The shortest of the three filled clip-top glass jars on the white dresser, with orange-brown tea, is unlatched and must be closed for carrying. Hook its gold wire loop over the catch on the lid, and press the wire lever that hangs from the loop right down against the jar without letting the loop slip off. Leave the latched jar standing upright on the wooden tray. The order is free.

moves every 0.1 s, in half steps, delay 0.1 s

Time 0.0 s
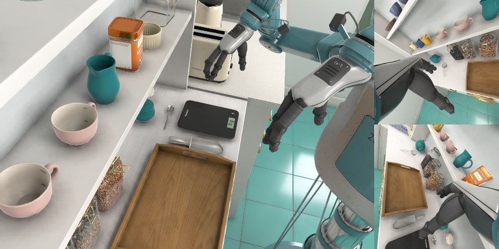C542 R540631452500600500415500448096t515488623i521606624m504606625e589630512 L554593352500600500585500552096t515512623i521394624m504394625e627567318

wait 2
R499502499499502499500
R496506499497504497500
R493510496494506495500e495510493
R490514493494508492500e491514489
R487518491491510489500e491516489
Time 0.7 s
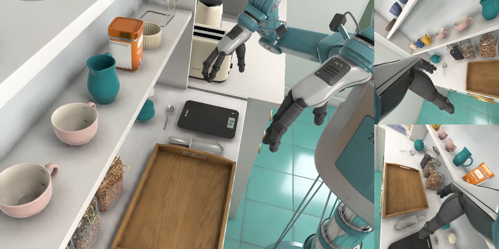C542 R539633452503600497413501450096t515488623i521606624m504606625e588631512 L554593352500600500585500552096t515512623i521394624m504394625e627567318

R484524488489512488500e492518488
R482528484488514486500e489520485
R481530480489516485500e485524481
R480534474489518482500e482526475
R479538467488518481500e480526471
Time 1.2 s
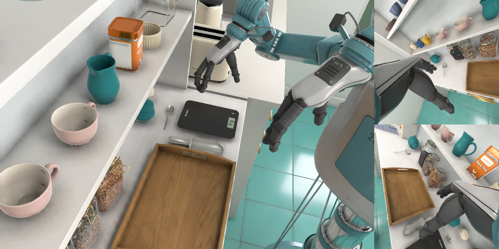C542 R535640447515598487408509461096t515488623i521606624m504606625e585636508 L554593352500600500585500552096t515512623i521394624m504394625e627567318

R478540461488518481500e477528469
R478542456489518479500e474526466
R479544449490518478500e471524460
R480546442495518479500e468522455
R481544434498518479500e464520451
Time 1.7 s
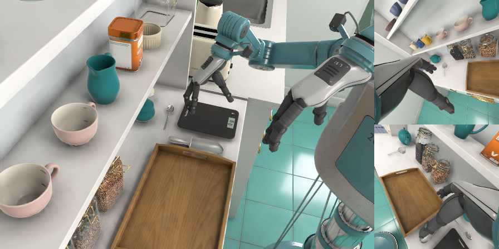C542 R530651435531591474406525476096t515488623i521606624m504606625e578643499 L554593352500600500585500552096t515512623i521394624m504394625e627567318

R482542427499516480500
R485542424502516483500
R486540423505516486500e463504445
R489536423509514490500e460494445
R491532424511514494500e462488444
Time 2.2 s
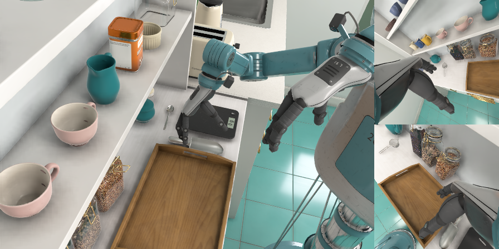C542 R526662415541586470409540491096t515488623i521606624m504606625e568646485 L554593352500600500585500552096t515512623i521394624m504394625e627567318

R489530425514514496500e463486442
R490526431517514502500e463480442
R488522438519516506500e463474445
R485516446519516509500e466468448
R481510453519514515500e471464449
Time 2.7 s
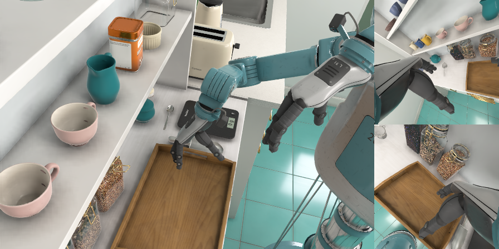C542 R523669397538590478409540510096t515488623i521606624m504606625e558641469 L554593352500600500585500552096t515512623i521394624m504394625e627567318

R477506460519514517500e474462452
R474502469519514520500e476460454
R470496476518514522500e480460460
R468490482515514525500e483460463
R468488487514514526500e486460468
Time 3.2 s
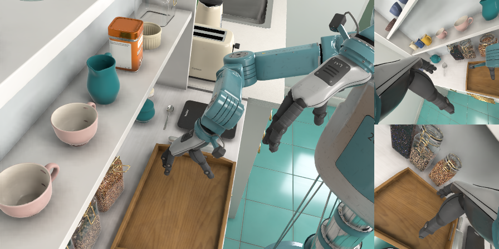C542 R515670388519598491406521527096t515488623i521606624m504606625e550631456 L554593352500600500585500552096t515512623i521394624m504394625e627567318

R469484493514512526500e489462471
R467482497513512525500e490464475
R469480499510510522500e492466476
R473480500508508518500e495472482
R477482501506508517500e496478486
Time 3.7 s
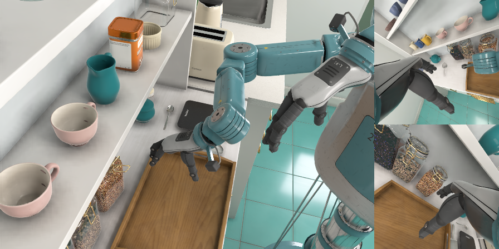C542 R505665387497600502408496539096t515488623i521606624m504606625e547621449 L554593352500600500585500552096t515512623i521394624m504394625e627567318

R482486502505506515500e497480489
R486488501503504511500
R492492500
hold
hold
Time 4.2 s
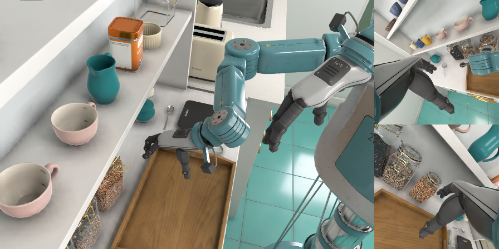C542 R501662388488599506410486542096t515488623i521606624m504606625e547617446 L554593352500600500585500552096t515512623i521394624m504394625e627567318

hold
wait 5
R468510487505498510500
R436518475509498519500
R428522478509498517500
R434518489503498511500
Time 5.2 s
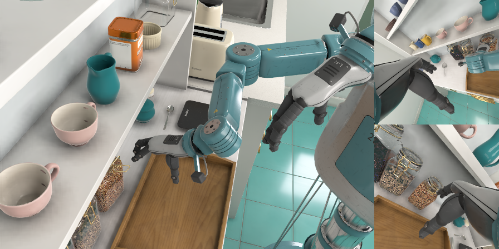C542 R492664385480597510411478541096t515488623i521606624m504606625e547618441 L554593352500600500585500552096t515512623i521394624m504394625e627567318

R452516502
R469514507500500503500
R479512508
R483512506
R485510505
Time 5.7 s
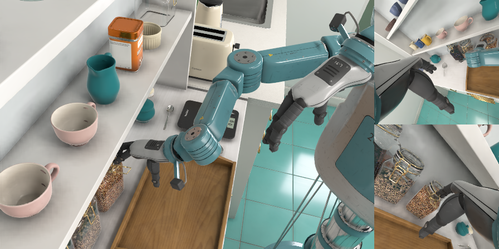C542 R482668386477597511412474540096t515488623i521606624m504606625e548620436 L554593352500600500585500552096t515512623i521394624m504394625e627567318

R490508505
R510506495e500496500
R531510487m500501500
R535520483
R528534487
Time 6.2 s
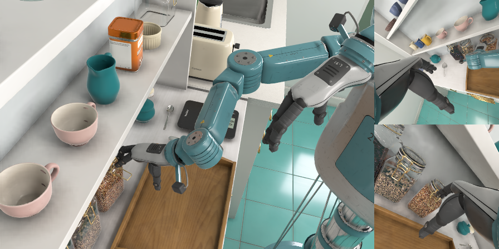C542 R485671385476597511412474540096t515488623i521606624m504606625e548620436 L554593352500600500585500552096t515512623i521394624m504394625e627567318

R519542491
R514544494
R507538498
R500532500
R496528502
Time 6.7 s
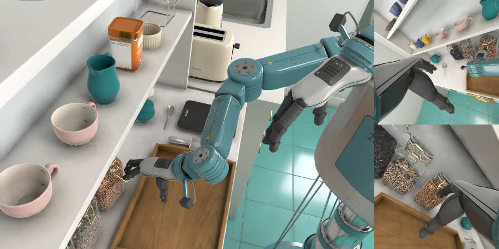C542 R488681383476597511412474540096t515488623i521606624m504607625e550625434 L554593352500600500585500552096t515512623i521394624m504394625e627567318

R496524502
R494526503m500499500
R492528506m500498501
R489530509
R488528511
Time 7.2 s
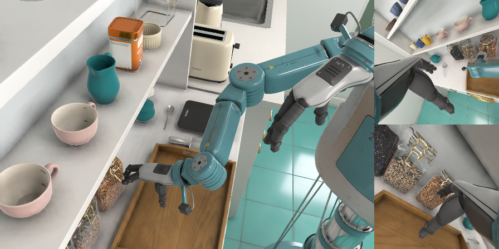C542 R488685383475596511413472540096t515488623i521607624m504607625e551628433 L555593352500600500585500552096t515512623i521394624m504394625e627567318

R486532512
R490526508501498496500i500498501
R515494492508490500500
R539466481517480505500e492478509
R535464486522474506500
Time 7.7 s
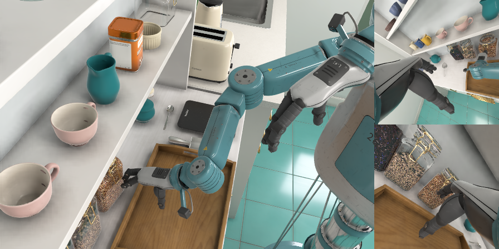C542 R488688383474596514411471534096t515488623i521605624m504606626e552630432 L554593352500600500585500552096t515512623i521394624m504394625e627567318

R518476498524474506500
R504484504524474506500
R499488507524474506500
R498490509526474507500
R496490507526474507500
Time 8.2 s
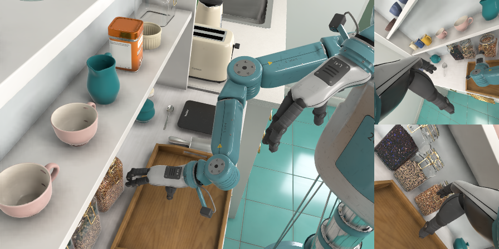C542 R491682383464589527408461504096t515488623i521605624m504606626e549625436 L554593352500600500585500552096t515512623i521394624m504394625e627567318

R495490509524474506500
R496490510524474506500
R496490510524472506500
R496490510523474507500e494480522
R496492510523474507500e494478519
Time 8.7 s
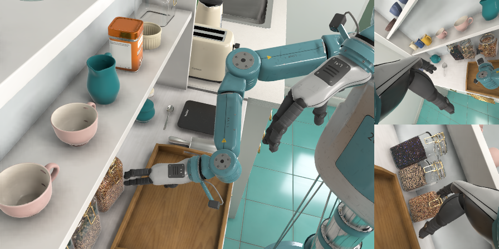C542 R490679386450579536414458472096t515488623i521605624m504606626e548622442 L554593352500600500585500552096t515512623i521394624m504394625e627567318

R496490510524474506500
R498490511524474506500
R498492511524474506500
R496492510524472506500
R495492512526472507500
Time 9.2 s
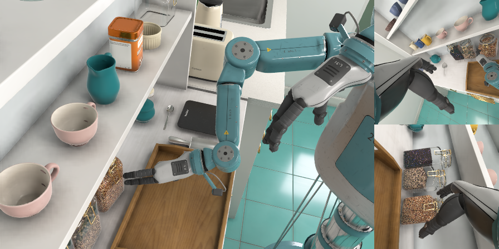C542 R488676389436567539427463443096t515488623i521605624m504606626e547617448 L554593352500600500585500552096t515512623i521394624m504394625e627567318

R492492512525474509500
R491492510523474507500
R488494511524474506500
R485496508524474506500
R482498508524474506500
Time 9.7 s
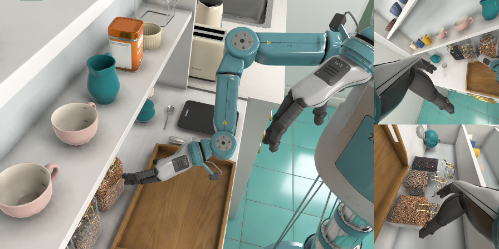C542 R485674392423554535446475420096t515488623i521605624m504606626e547614455 L554593352500600500585500552096t515512623i521394624m504394625e627567318

R479498508523472507500e503496527
R476498508523472507500e503498524
R476498508524474506500e504500525
R476496508524474506500e504502525
R481498507522476506500
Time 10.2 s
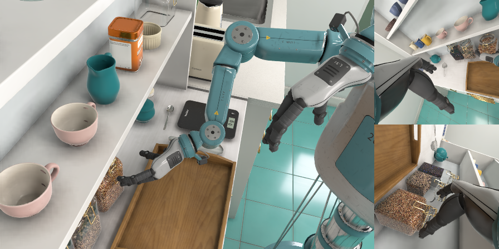C542 R479673393413542525469493405096t515488623i521605624m504606626e547612461 L554593352500600500585500552096t515512623i521394624m504394625e627567318

R487500505514484505500
R493500502
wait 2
Ri500501500
Rt500497499i500505498m500502499
Rt499489495i500513493m500508495
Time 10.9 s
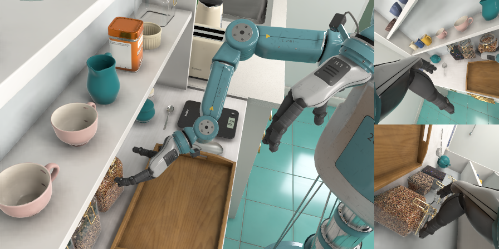C542 R477673394409537520478500402096t515488623i521606624m504606626e548612463 L554593352500600500585500552096t515512623i521394624m504394625e627567318

Rt499482489i500518489m500514491
Rt501480486i500520485m500519486
Rt502486488m500513490
Ri500508491m500510492
Rt498497497
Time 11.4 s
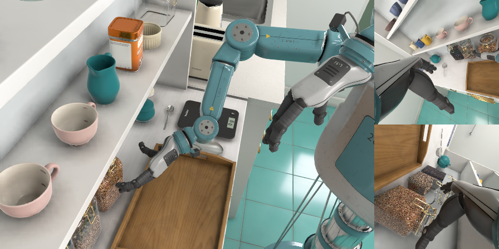C542 R477673394409537520478500402096t516466609i521627611m504625612e548612463 L554593352500600500585500552096t515512623i521394624m504394625e627567318

Rt499499498
Rt499503502i500495504m500497503
R493502502t500505504i500493505m500495504
R483504504i500494505m500495504
R478506504t500503503i500495504m500495504
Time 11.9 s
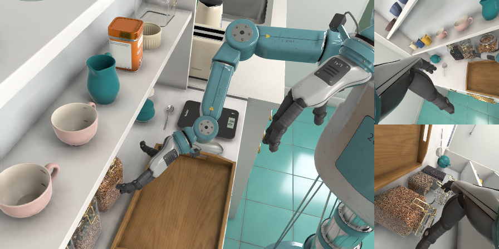C542 R476673394409537520478500402096t515466608i521626611m504627611e548612463 L554593352500600500585500552096t515512623i521394624m504394625e627567318

R478506504t500502503i500495504m500495504
R476506505t500503503i500495504m500495504
R471506506t500503502i500495504m500495504
R464508507t500504502i500494504m500495504
R459508509t500503502i500493504m500495504
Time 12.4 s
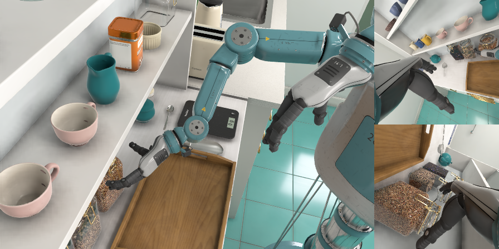C542 R469674396409537520478500402096t515471613i521618617m504619618e548614462 L554593352500600500585500552096t515512623i521394624m504394625e627567318

R458506511t500503502i500493504m500494503
R459506509t500503502i500495503m500494503
R465506506t500504502i500495503m500494503
R471504506t500505503i500495503m500495503
R473504506t500505503i500494503m500495503
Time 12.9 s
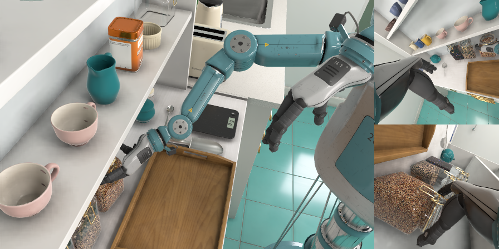C542 R459676398409537520478500402096t515477617i521609622m504610623e547618458 L554593352500600500585500552096t515512623i521394624m504394625e627567318

R476502505i500494502m500495501
R486502504t500504502i500495501m500495500
Rt500505503i500499500m500495500
Rt500505503m500494500
R499500501t500505502m500494500
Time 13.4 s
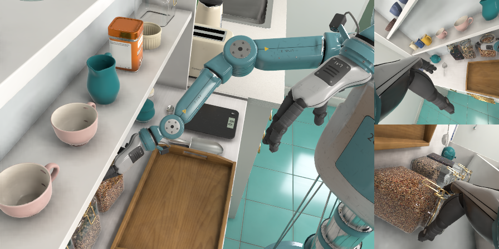C542 R454677399409537520479500402096t515483621i521602625m504603625e548620455 L554593352500600500585500552096t515512623i521394624m504394625e627567318

R499500501t501503501i500497501m500499500
Rt501518504i500486503m500494501
Rt501534504i500474503m500488500
Rt501546502i499467502m500482500
hold
hold
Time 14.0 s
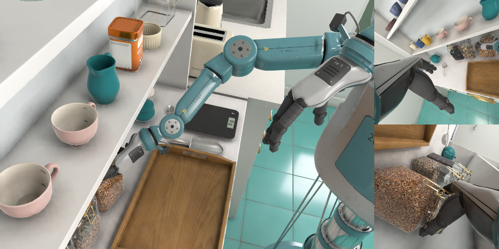C542 R454677399409537520478500402095t515490623i521600625m504601625e548620455 L554593352500600500585500552096t515512623i521394624m504394625e627567318

Rm501482500
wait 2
R499486501500502503500
R499470501
R499446501500500506500e496460510
R503426497t495543501
R519418493500500506500
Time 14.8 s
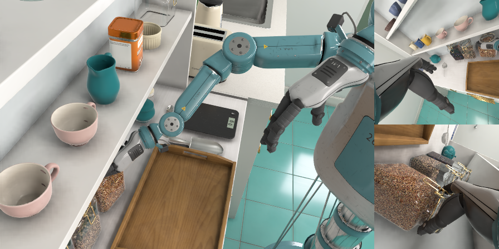C542 R454673399409536520478501402095t521490624i523600626m505600626e547617456 L553593352500600500585500552096t515512623i521394624m504394625e627567318

R535436491t491543501
R559460486500500503500
R581478479e506490535
R594486474e506498529
R599488471t492543501e504494517
